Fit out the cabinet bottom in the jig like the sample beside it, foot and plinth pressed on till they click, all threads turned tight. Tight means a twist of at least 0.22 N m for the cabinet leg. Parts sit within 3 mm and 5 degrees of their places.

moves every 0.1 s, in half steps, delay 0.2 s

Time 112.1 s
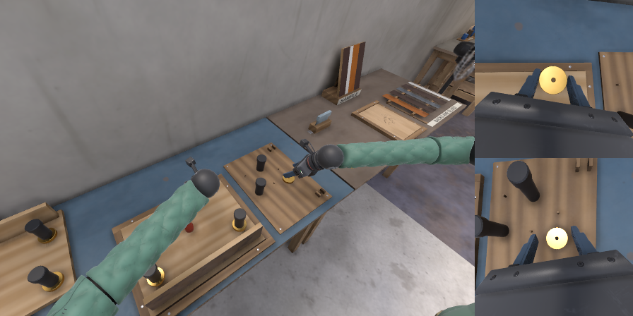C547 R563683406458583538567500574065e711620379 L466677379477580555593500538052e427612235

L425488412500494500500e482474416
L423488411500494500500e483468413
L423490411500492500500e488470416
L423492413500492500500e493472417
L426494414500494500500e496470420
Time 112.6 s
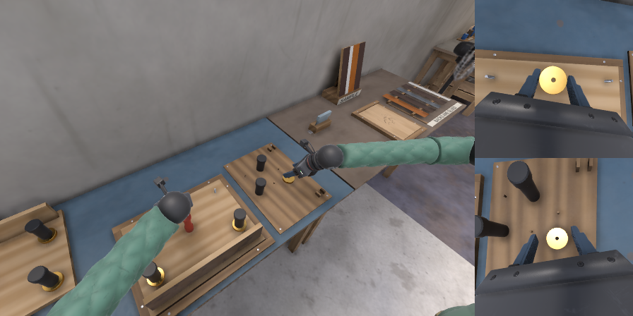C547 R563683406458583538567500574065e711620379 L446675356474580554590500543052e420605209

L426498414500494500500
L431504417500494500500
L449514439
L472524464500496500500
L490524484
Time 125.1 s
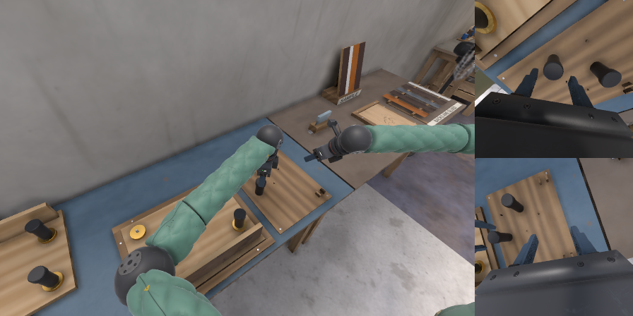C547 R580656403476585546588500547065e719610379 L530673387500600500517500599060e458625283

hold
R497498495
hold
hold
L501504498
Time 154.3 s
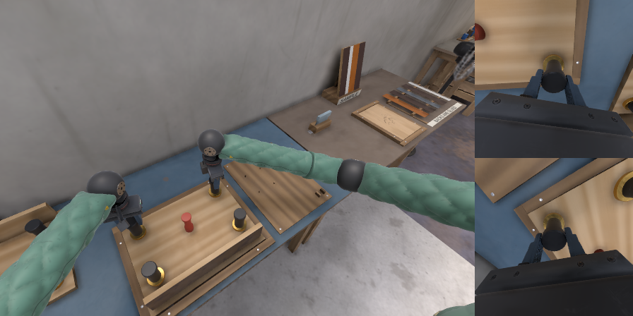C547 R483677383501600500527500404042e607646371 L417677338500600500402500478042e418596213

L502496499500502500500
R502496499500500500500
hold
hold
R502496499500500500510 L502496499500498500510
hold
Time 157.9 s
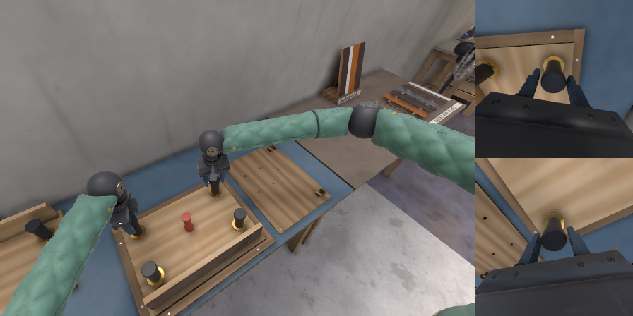C547 R483677383500600500408500461052e609603394 L417677338500600500464500593052e423613211

R504498499500500500500 L502496499501500502500
hold
hold
R502496499500500500483 L504496499500500500483
hold
hold
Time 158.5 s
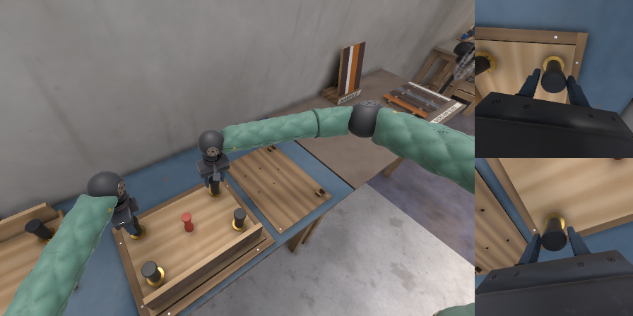C547 R483677383500600500410500456052e609603394 L417677338500600500459500591052e423613211

hold
hold
hold
R504498499500526500504 L502496499500526500500e499494519
R504498499501570502500 L502496499500570500500
R502498499501602502500 L502496499500604500500
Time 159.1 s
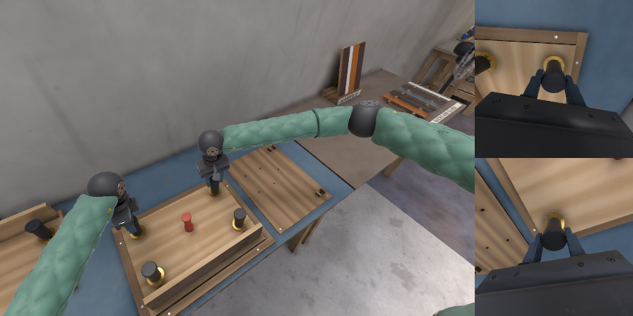C547 R483677383500600500410500456042e609603394 L417677338500600500459500591042e423613211

R502498499500614500500 L502496499500614500500
R502498499501618502500 L502496499500616500500
R502498499501616502500 L502496499500616500500
R504498499501616502500e491540482 L502496499500616500500
R504498499501618502500 L502496499500618500500
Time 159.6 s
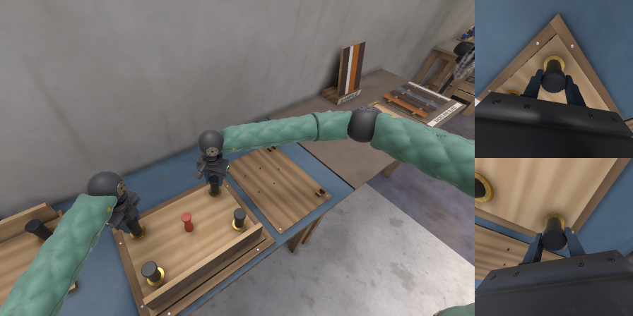C547 R483677383501600500407500537042e609608392 L417677338500600500540500591042e422609211

R504498499501616502500 L502496499500616500500
R504498499501614502500 L502496499500616500500
R502498499501616502500 L502496499500618500500
R504498499500616500500 L502496499500616500500
R504498499500616500500 L502496499500616500500
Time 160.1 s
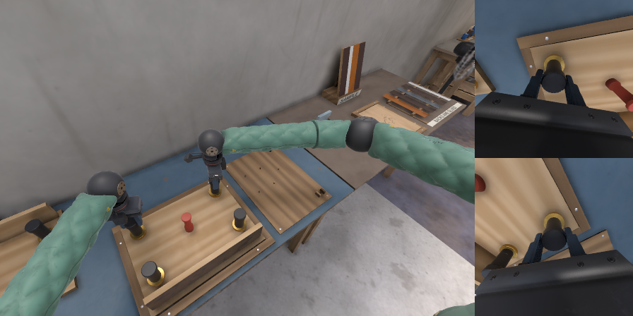C547 R483677383500600500486500599042e610616389 L417677338500600500599500510042e420605212

R504498499502614499500e485542475 L502496499500614500500e496488518
R504498499500618500500 L502496499500618500500
R504498499500614500500 L502496499500616500500
R504498499500614500500 L502496499500616500500
R504498499500616500500 L502496499500616500500
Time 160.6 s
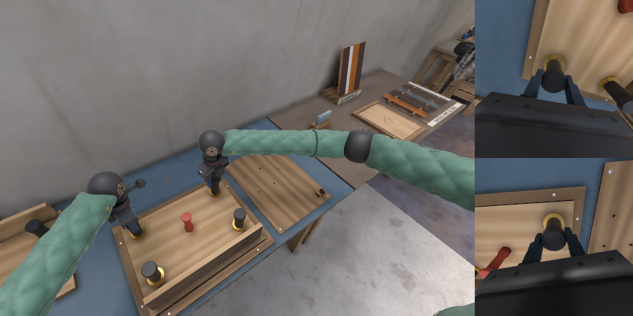C547 R483677383500600500579500562042e611626385 L418677338500600500558500419042e419601212

R504498499500614500500 L502496499500614500500
R504498499500616500500 L502496499500616500500
R502498499500614500500e478544462 L502496499500614500500
R502498499500614500500 L502496499500614500500
R502498499500616500500 L502496499500616500500e499490521
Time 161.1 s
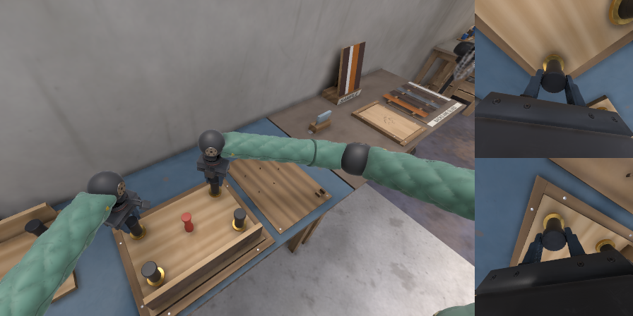C547 R483677383500600500593500463042e610635379 L418677338500600500458500409042e419598213

R502498499499616502500 L502496499500616500500
R502498499499590502500 L502496499500590500500
R504498499500546500500 L502496499500548500500
hold
hold
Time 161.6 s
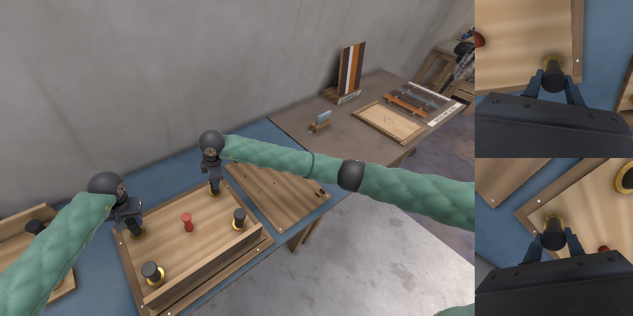C547 R483677383500600500521500402042e608647370 L417677338500600500401500484042e418595213

hold
R502498499500500500510 L502496499500498500510
hold
hold
hold
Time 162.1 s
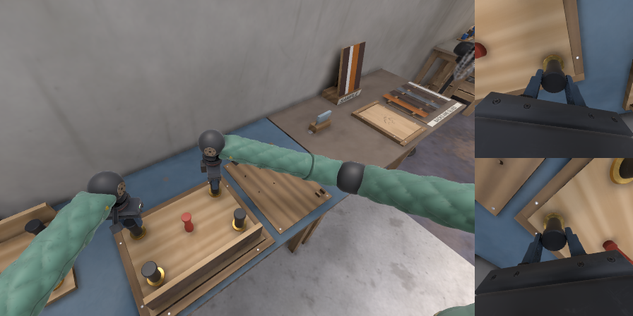C547 R483677383500600500515500401052e607647369 L417677338500600500400500490044e418595213

R503496497500474500500 L504496499500474500500
R503496497500430500500 L504496499500430500500
R504494499500396500500 L504496499500396500500
R504494501500386500500 L504496499500386500500
R502496499498384501500e495458526 L504496499500382500500
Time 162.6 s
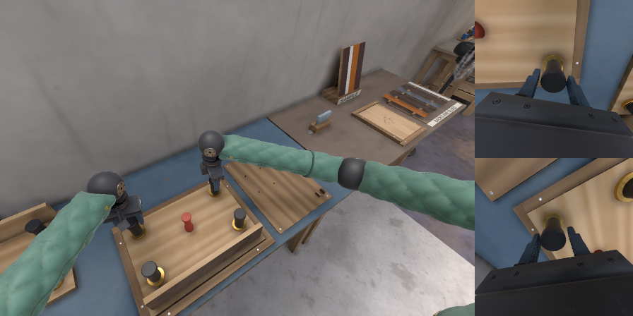C547 R483677383500600500545500411052e608645372 L417677338500600500409500459052e418595213

R502498499498386501500 L502496499501384502500
R502496499500384500500 L502496499501384502500
R502496499500384500500 L504498499500384500500
R504496499500384500500 L504496499500384500500e504514515
R504496501498386501500 L502496499500384500500
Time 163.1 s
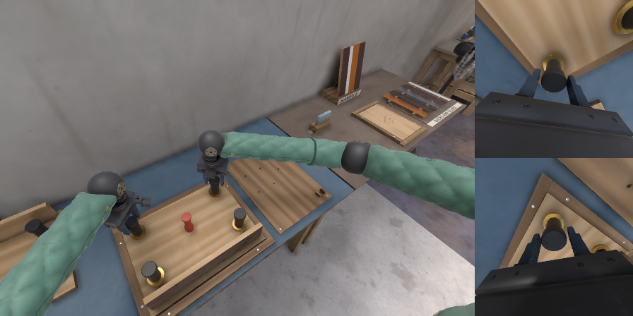C547 R483677383500600501600500495052e610633381 L417677338500600500491500400052e419599212

R504496499498386501500 L502496499500384500500
R502494499500384500500 L504496499500384500500
R501496498501386502500 L504496499501384502500
R502496499498384501500 L502496499501382502500
R504496499498386501500e485476504 L502496499500386500500
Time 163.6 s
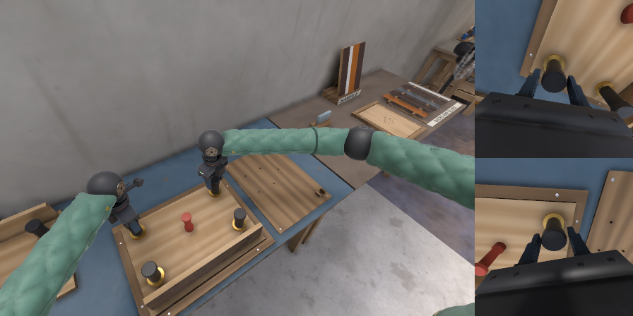C547 R483677383500600501554499584052e610622387 L417677338500600500582500443052e419602212

R502496499500382500500 L502498499500382500500
R504498499500386500500 L502496499500384500500
R502496499500386500500 L504498499500384500500
R502496499498386501500 L504496499501384502500
R502496499500384500500 L504496499501382502500e506518515
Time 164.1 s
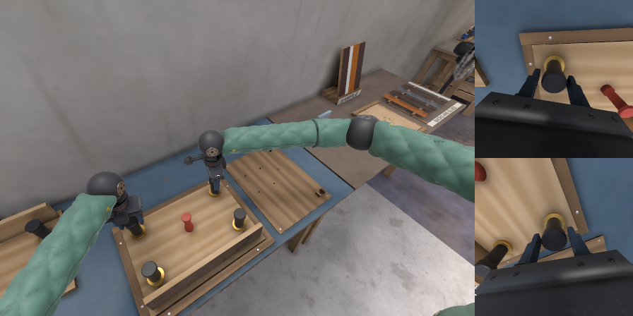C547 R484678383501600500455500589052e610614390 L417677338501600500591500542052e421606211

R504496499500386500500 L501496498500386500500
R504496499500384500500 L502494499500384500500
R502496499498386501500 L502496499500384500500
R502496499498384501500 L504498499500384500500
R504498499500410500500 L504496499500410500500
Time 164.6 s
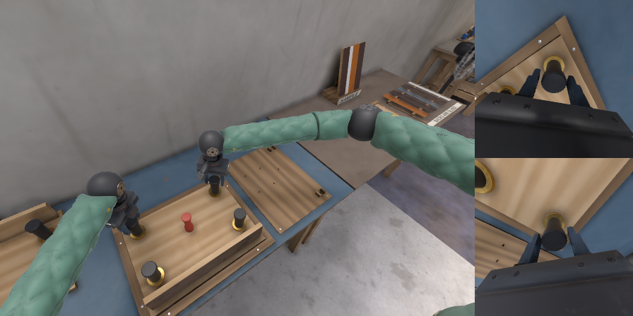C547 R483677383500600500400500506052e609606393 L417677338500600500508500600052e422609211

R502496499500452500500 L504496501500452500500
hold
hold
hold
R503496497500500500460 L502496499500500500460
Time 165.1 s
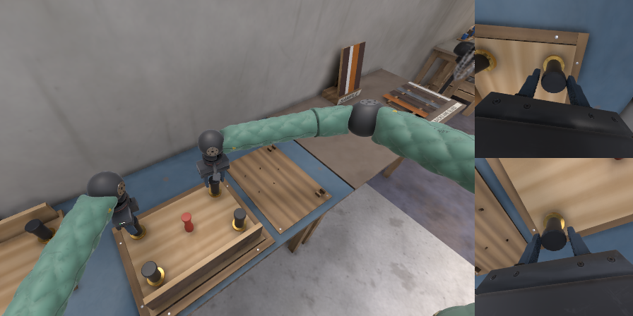C547 R483677383500600500410500455052e609602394 L417677338500600500457500590052e423613211

R503496497500500500460 L502496499500500500460
R504496499501500502460 L502496499500500500460
R502498499501500502460 L504496499500500500460
R502498499500500500490 L502496499501500502490
R502498499500500500490 L502496499501500502490
R502498499500526500490 L502496499500526500490
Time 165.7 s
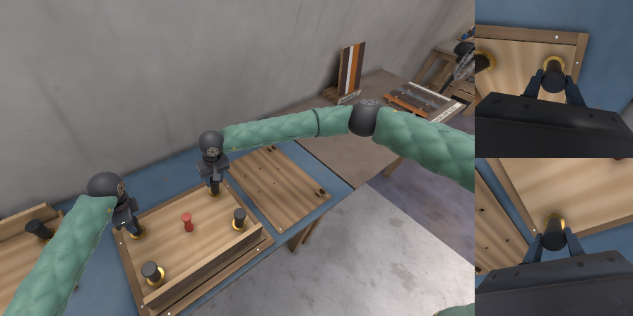C547 R483677383500600500410500455042e609602394 L417677338500600500457500590042e423613211

R502498499501570502500e491528488 L502496499500570500500
R502498499501602502500 L502496499500602500500
R502498499500614500500 L504496499500616500500
R502498499501616502500 L502496499500618500500
R504498499501616502500 L502496499500618500500
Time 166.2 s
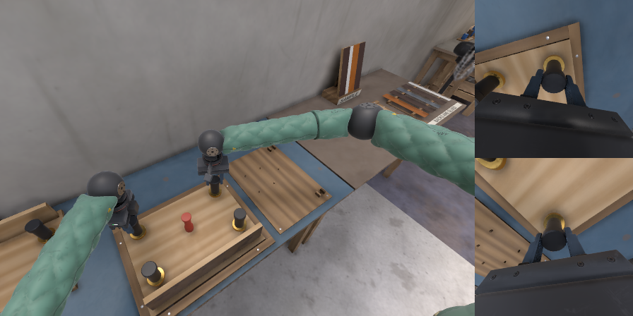C547 R483677383500600500400500496042e609605393 L417677338500600500498500600042e422611211

R504498499500616500500 L502496499500616500500e496484518
R504498499500614500500 L502496499500614500500
R504498499500618500500 L501496498500618500500
R504498499500616500500e491540480 L501496498500616500500
R504498499500616500500 L501496498500616500500
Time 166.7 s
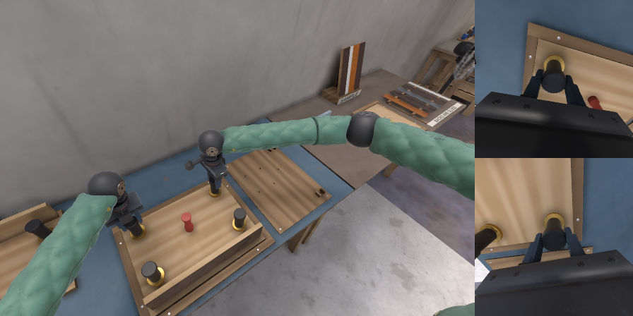C547 R483677383500600500446500584042e610612391 L417677338500600500586500551042e421606212

R504498499502616499500 L502496499500618500500
R504498499502616499500 L502496499500618500500
R504498499502616499500 L502496499500618500500
R504498499502616499500 L502496499500616500500
R504498499502614499500e485544473 L502496499500614500500
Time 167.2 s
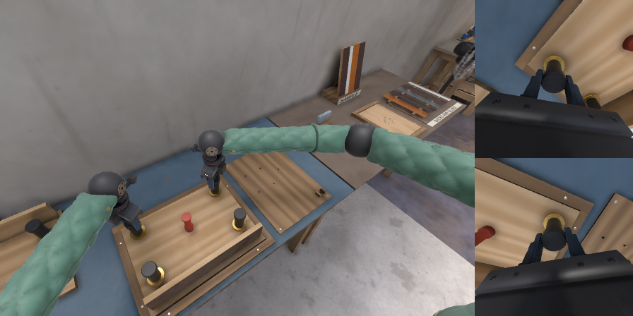C547 R483677383500600500546500589042e611621387 L417677338500600500587500451042e420602212

R503498497502614499500 L502496499500614500500e498490517
R503498497500614500500 L502496499500616500500
R503498497500614500500 L502496499500614500500
R503498497500616500500 L502496499500616500500
R503498497500614500500 L502496499500616500500
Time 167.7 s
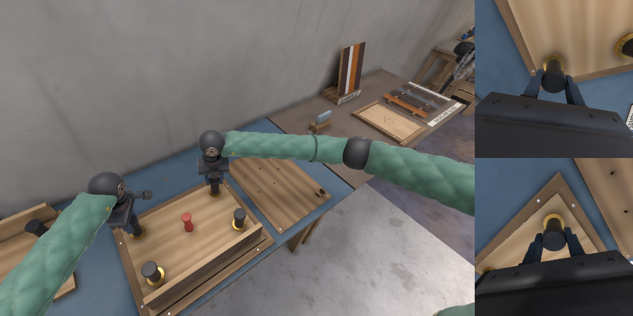C547 R483677383500600500600500505042e611631382 L418677338500600500501500400042e419599212

R503498497500618500500 L502496499500618500500
R501498498498618501500 L502496499500618500500
R501498498498602501500e477542459 L502496499500604500500
R502498499500580500500 L502496499500580500500
R504498499500552500500 L503496497500552500500
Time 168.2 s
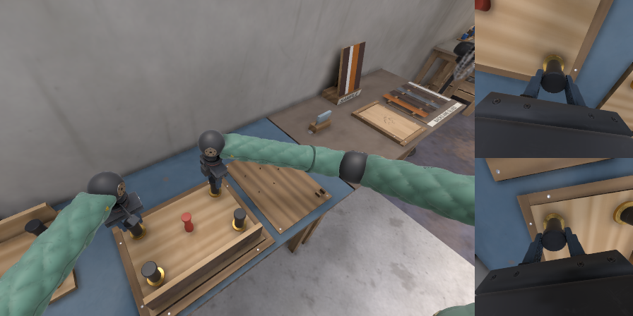C547 R483677383500600500556500417042e609641375 L417678338500600500414500448043e418596213

R504498499500528500500 L501496498501526502500
hold
L501496498499508502500
hold
hold
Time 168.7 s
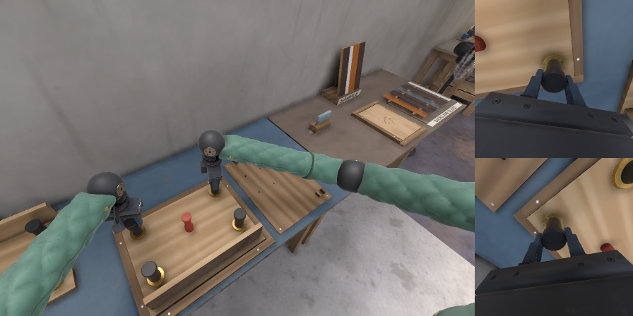C547 R483677383500600500521500402042e608646370 L417678338500600501401501483042e418595213

R504498499500506500523 L502496499501506502523
hold
hold
hold
L504496499
hold
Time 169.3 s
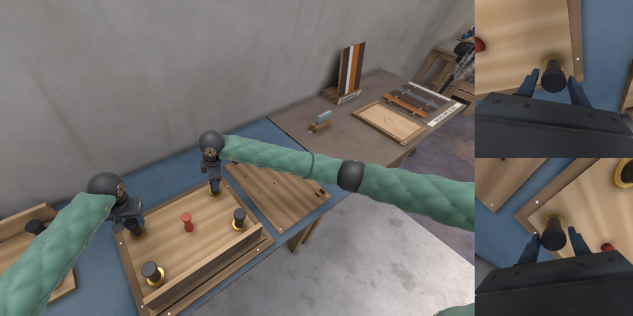C547 R483678383500600500520500402065e608646370 L417678338500600501401500485065e418595213

R502490499 L504490499
R502476499 L502476499
R506458500501496502500 L501458496500496500500
R517440502503488505500 L499438490503490503500e495478497
R531436506506480507500 L498434484506480507500
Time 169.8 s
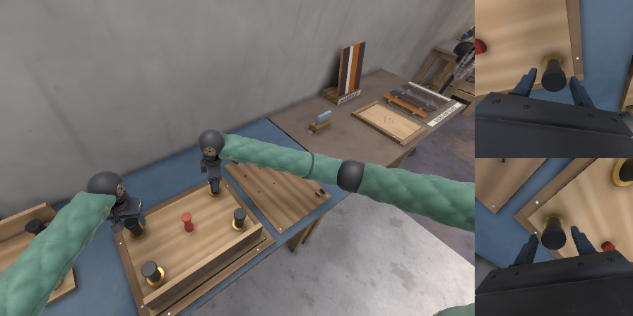C547 R483676383500600500518500402065e607646371 L417676338500600500401500486065e418595213

R539442508509472510500 L498440478510472508500
R544458509509466512500 L497456474513468509500
R546464509511464512500 L494466470513464509500
R546468511511464512500 L492470471515464509500
R544472509513466509500 L495470472514466507500
